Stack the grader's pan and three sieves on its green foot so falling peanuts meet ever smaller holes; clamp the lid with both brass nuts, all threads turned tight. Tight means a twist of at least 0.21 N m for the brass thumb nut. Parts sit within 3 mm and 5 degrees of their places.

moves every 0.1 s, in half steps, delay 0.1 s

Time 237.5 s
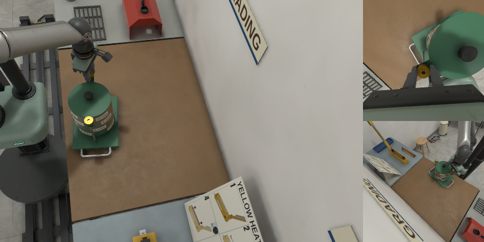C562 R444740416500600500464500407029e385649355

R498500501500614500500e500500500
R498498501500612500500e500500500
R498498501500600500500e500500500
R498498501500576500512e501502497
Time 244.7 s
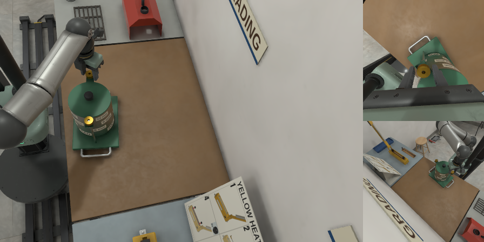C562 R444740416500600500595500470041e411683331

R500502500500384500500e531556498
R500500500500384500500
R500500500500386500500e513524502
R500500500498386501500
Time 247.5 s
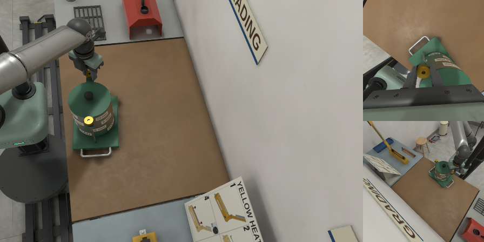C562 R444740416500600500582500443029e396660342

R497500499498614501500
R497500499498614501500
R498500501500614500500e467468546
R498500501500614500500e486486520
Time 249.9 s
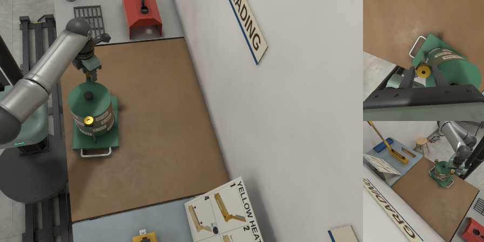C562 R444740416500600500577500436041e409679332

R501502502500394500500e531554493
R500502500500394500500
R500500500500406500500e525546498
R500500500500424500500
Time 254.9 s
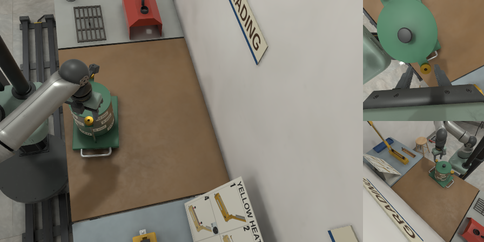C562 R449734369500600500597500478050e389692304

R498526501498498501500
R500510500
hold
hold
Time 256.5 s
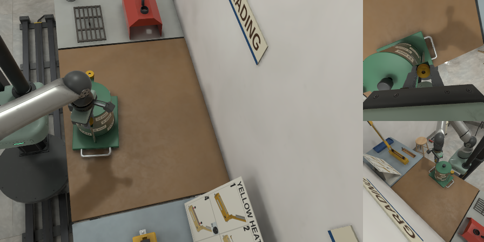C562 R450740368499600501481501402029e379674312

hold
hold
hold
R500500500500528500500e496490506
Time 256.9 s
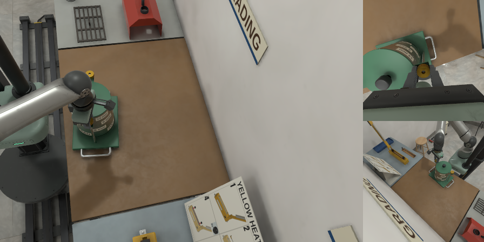C562 R449740368499600501492500400028e379675311

R500500500500560500500
R500500500500584500500
R500500500500472500500e506514492
hold
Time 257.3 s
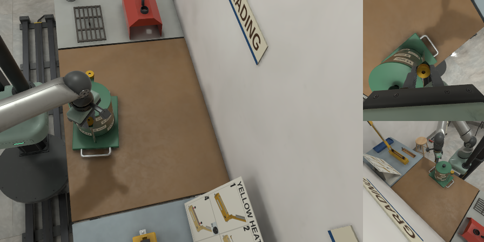C562 R449740368499600500459500409030e377670315

hold
hold
hold
R502500499500500500527
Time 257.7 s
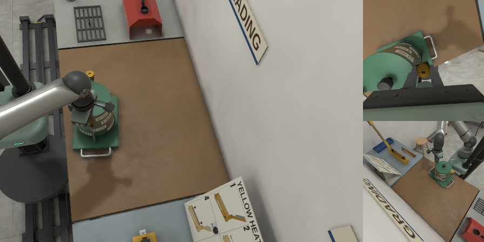C562 R449740368499600501484501401028e379674312

hold
hold
hold
R498488501
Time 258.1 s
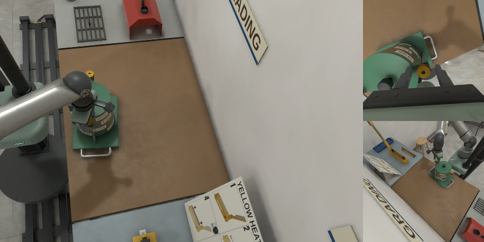C562 R450740368499600501484501401055e379674312

R498468501
R494446502
R484428502e477478508
R475418502e473476507
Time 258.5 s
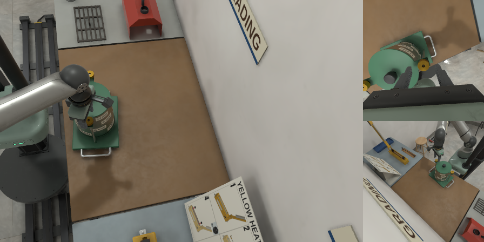C562 R449731368499600501484501401055e377672313

R473420503e472476510
R476434504e476480511
R482452502
R489472500
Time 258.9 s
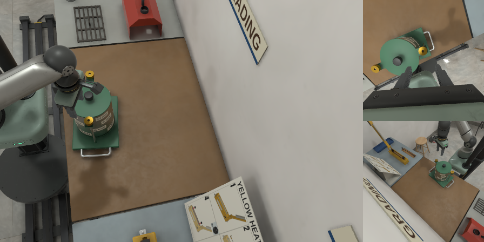C562 R443715369499600501484501401055e371667315

R496488499
hold
hold
hold
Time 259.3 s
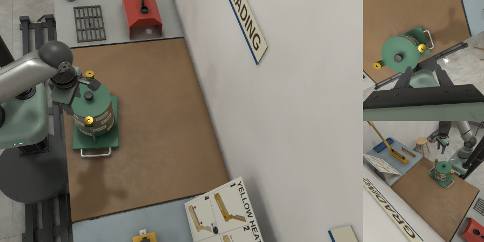C562 R442713369499600501484501401055e370665316

hold
hold
hold
hold
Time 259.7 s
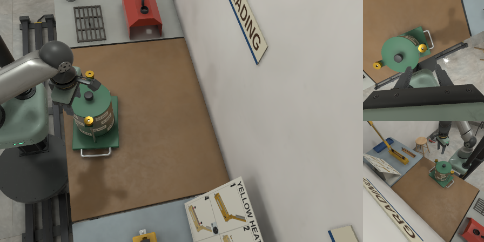C562 R442713369499600501484501401055e370665316

hold
hold
hold
hold
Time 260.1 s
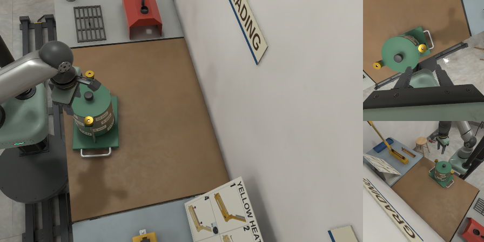C562 R442713369499600501484501401055e370665316

done
